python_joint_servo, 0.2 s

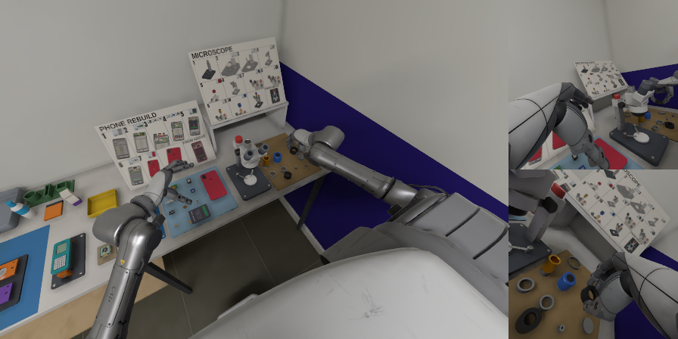R joints -1 53 -12 105 28 -42 22, 589 -512 121, 23 -10 -97, 97 10 22, 28, tips 15 29 134, 26 72 135, 6 74 135, -11 47 60. L joints 11 15 -33 122 25 -47 25, 552 -31 223, 19 -66 -73, -80 33 -50, 104, tips 9 10 133, 25 -112 135, 7 -113 135, -11 -113 131. Torso joints 887. Base. Head -29 50. Camera 121 -40 741, 56 -31 -77, -49 -87 0
right.servo_j([-0.018, 0.929, -0.211, 1.829, 0.486, -0.737, 0.386])
right.gripper.move(0.028)
right.move_thumb(0.015, 0.029, 0.134)
right.move_index(0.026, 0.072, 0.135)
right.move_middle(0.006, 0.074, 0.135)
right.move_ring(-0.011, 0.047, 0.060)
left.servo_j([0.185, 0.255, -0.581, 2.128, 0.433, -0.818, 0.437])
left.gripper.move(0.104)
left.move_thumb(0.009, 0.010, 0.133)
left.move_index(0.025, -0.112, 0.135)
left.move_middle(0.007, -0.113, 0.135)
left.move_ring(-0.011, -0.113, 0.131)
torso.move(0.887)
base.move(0.000, 0.000, 0.000)
head.move(-0.507, 0.873)

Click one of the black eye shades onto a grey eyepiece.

right.servo_j([-0.050, 0.821, -0.116, 1.938, 0.300, -0.869, 0.546])
right.gripper.move(0.013)
right.move_thumb(0.019, 0.068, 0.117)
right.move_index(0.023, 0.052, 0.129)
right.move_middle(0.005, 0.054, 0.127)
left.servo_j([0.185, 0.254, -0.581, 2.128, 0.432, -0.819, 0.437])
head.move(-0.504, 0.873)
